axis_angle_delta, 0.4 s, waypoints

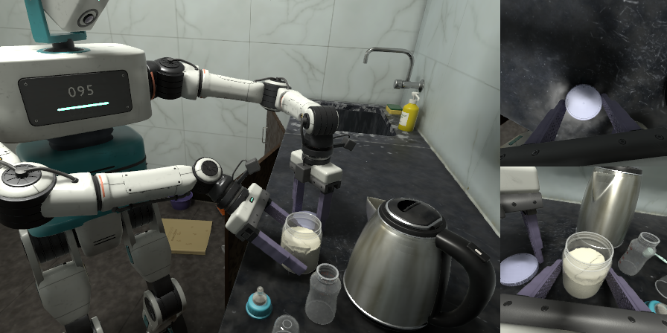R 554 278 30, 68 49 -54, 58 -81 1, 93. L 473 389 14, 0 1 -100, 99 -16 0, 77. Camera 871 -136 482, -69 57 -45, 63 78 3

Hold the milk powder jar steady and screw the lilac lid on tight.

right position: 0.0 0.0 0.0; gripper: 8.3
left position: 0.0 0.0 0.0; gripper: 7.2
